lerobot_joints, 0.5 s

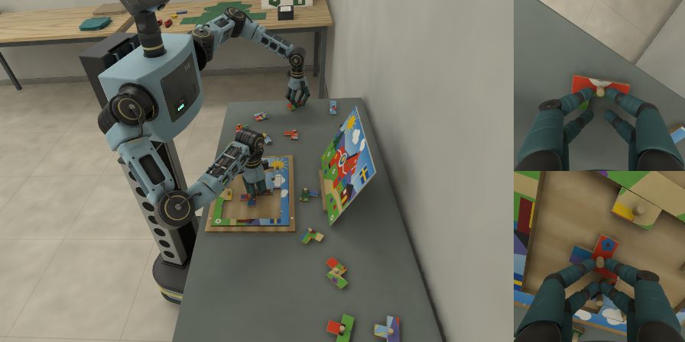R joints 40 31 -68 115 49 -99 -57, 349 -67 31, -1 1 -100, -64 77 1, 10, tips 18 -12 131, 19 14 131, -19 7 129, -19 -8 129. L joints 75 92 -103 92 -90 62 45, 355 543 26, 0 0 -100, 70 72 0, 15, tips 19 16 131, 19 -16 131, -19 -16 131, -19 15 131. Torso joints 714. Base. Camera 672 -817 855, -28 69 -67, 95 31 -8
{"right_j1.pos": 40.1, "right_j2.pos": 30.6, "right_j3.pos": -68.3, "right_j4.pos": 115.4, "right_j5.pos": 49.3, "right_j6.pos": -99.4, "right_j7.pos": -56.8, "right_grip.pos": 9, "right_thumb_x.pos": 18.4, "right_thumb_y.pos": -12.0, "right_thumb_z.pos": 130.7, "right_index_x.pos": 18.6, "right_index_y.pos": 14.4, "right_index_z.pos": 130.8, "right_middle_x.pos": -18.6, "right_middle_y.pos": 7.2, "right_middle_z.pos": 128.8, "right_ring_x.pos": -18.6, "right_ring_y.pos": -7.8, "right_ring_z.pos": 129.0, "left_j1.pos": 75.2, "left_j2.pos": 92.1, "left_j3.pos": -103.4, "left_j4.pos": 91.6, "left_j5.pos": -90.3, "left_j6.pos": 61.6, "left_j7.pos": 45.2, "left_grip.pos": 13, "left_thumb_x.pos": 18.6, "left_thumb_y.pos": 15.5, "left_thumb_z.pos": 130.6, "left_index_x.pos": 18.6, "left_index_y.pos": -15.5, "left_index_z.pos": 130.9, "left_middle_x.pos": -18.6, "left_middle_y.pos": -15.9, "left_middle_z.pos": 130.6, "left_ring_x.pos": -18.6, "left_ring_y.pos": 14.8, "left_ring_z.pos": 131.2, "t1.pos": 714.2, "forward.pos": 0.0, "left.pos": 0.0, "turn_left.pos": 0.0}

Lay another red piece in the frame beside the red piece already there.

{"right_j1.pos": 45.8, "right_j2.pos": 31.5, "right_j3.pos": -66.2, "right_j4.pos": 112.1, "right_j5.pos": 55.3, "right_j6.pos": -100.2, "right_j7.pos": -71.2, "right_grip.pos": 21, "right_thumb_x.pos": 18.3, "right_thumb_y.pos": -20.1, "right_thumb_z.pos": 130.7, "right_index_x.pos": 18.6, "right_index_y.pos": 19.6, "right_index_z.pos": 130.7, "right_middle_x.pos": -18.6, "right_middle_y.pos": 19.5, "right_middle_z.pos": 130.5, "right_ring_x.pos": -18.6, "right_ring_y.pos": -19.6, "right_ring_z.pos": 130.6, "left_j1.pos": 75.6, "left_j2.pos": 92.6, "left_j3.pos": -102.9, "left_j4.pos": 92.1, "left_j5.pos": -90.4, "left_j6.pos": 62.5, "left_j7.pos": 45.1, "left_grip.pos": 0, "left_thumb_x.pos": 18.6, "left_thumb_y.pos": 9.7, "left_thumb_z.pos": 129.4, "left_index_x.pos": 18.6, "left_index_y.pos": -5.3, "left_index_z.pos": 128.3, "left_middle_x.pos": -18.6, "left_middle_y.pos": -7.4, "left_middle_z.pos": 128.6, "left_ring_x.pos": -18.6, "left_ring_y.pos": 4.7, "left_ring_z.pos": 128.2, "t1.pos": 714.2, "forward.pos": 0.0, "left.pos": 0.0, "turn_left.pos": 0.0}
